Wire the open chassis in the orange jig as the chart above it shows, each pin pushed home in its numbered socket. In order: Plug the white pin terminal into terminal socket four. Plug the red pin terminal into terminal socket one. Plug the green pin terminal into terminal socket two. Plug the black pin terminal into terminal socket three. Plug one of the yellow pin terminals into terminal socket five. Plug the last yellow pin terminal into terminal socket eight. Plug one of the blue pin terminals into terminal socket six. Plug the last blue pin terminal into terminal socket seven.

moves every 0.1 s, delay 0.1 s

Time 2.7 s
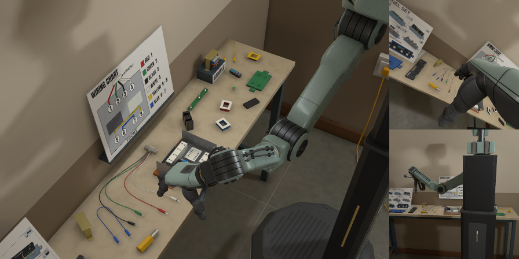C547 R491787453500600500420500559115t519487648i527625649m505626650r484626645e567771496

hold
Rm500498500
Ri497500500m500477498r500488501
Ri495500500m501448482r500451492
Ri493500499m502435455r502430465
Rm502453449r503439438
Rm502479464r504471444
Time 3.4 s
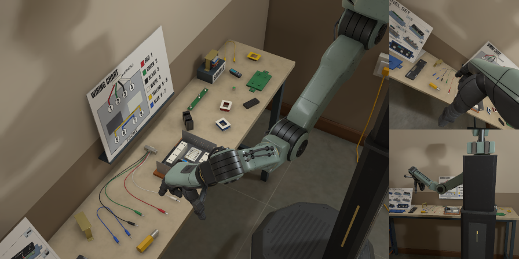C547 R491787452500600500420500559082t519487647i520621650m507555602r487550598e567771496

hold
Rm501498492
Rm500500494
B504500500
B514500500
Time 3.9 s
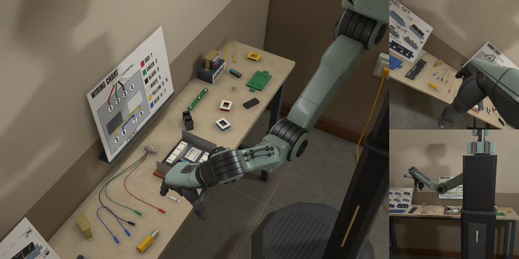C547 R491787453500600500420500559081t520487647i520621650m508553590r487548580e567771496

B526500500
B538500501
B546500501
B551500501
B553500501
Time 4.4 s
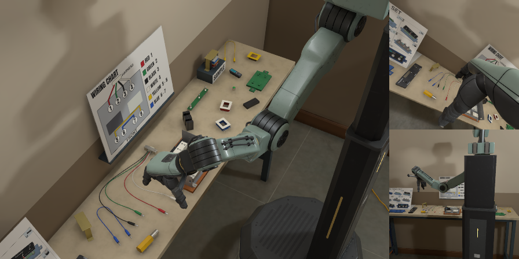C547 R474787465500600500419500559081t520487647i520621650m508553590r487548580e550771508

B550500501
B544500501
B535500501
B523500500
B510500500
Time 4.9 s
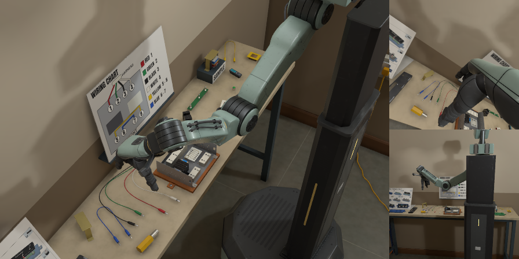C547 R456788478500600500419500559081t520487647i520621650m508553590r487548580e533771521

hold
hold
hold
hold
hold
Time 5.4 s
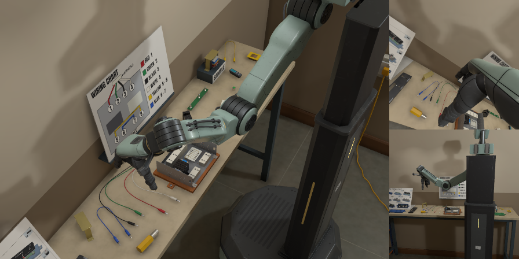C547 R456787478500600500419500559081t520487647i520621650m508553590r487548580e532771521

hold
hold
R501507506501498498500t500501500i500499500
R500516513503495496500t500504501i500496500
R499523519504493495500t500508501i500494500
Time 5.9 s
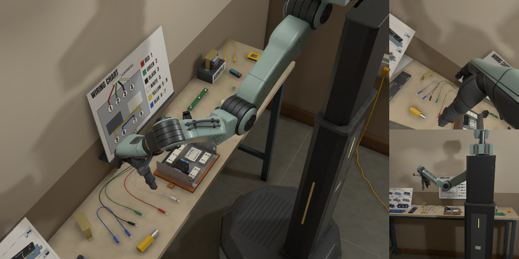C547 R457791480503600502417501556077t520488648i520616651m508553590r487548580e532773523

R500526522505492494500t500510501i500494499
R502531525505491493500t500511500
R503534528505491493500t500511500i500495499
R503535530505491493500t500511500i500493500
R503536530505491493500t500510499i499490496
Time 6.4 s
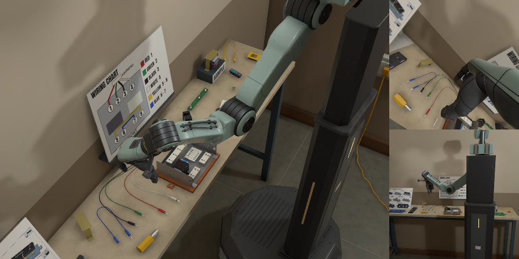C547 R458810497515598514409509540053t520507649i520605650m508553590r487548580e534786534

R502536531505492494500t500510493i500489490
R503536530505492494500t501511485i501490485
R503535529505491493500t501510482i502491484
R503533527505491493500t501506488i502491490
R503528524505491494500t501506493i502491495
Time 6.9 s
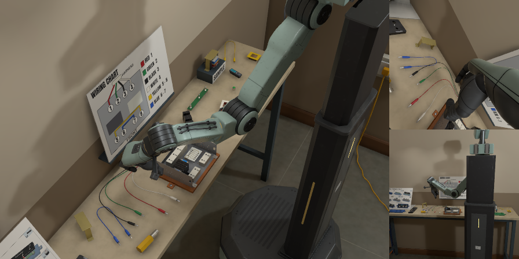C547 R460828512524594525405517527030t521522631i522589631m508553590r487548580e538797545

R503524520504492495500t501507497i501490499
R502519516503494496500t501510499i501490500
R502514513502496497500i501490500
R501507507501498499500t500507500i500495500
R501502502501499500500t500507500i500496500
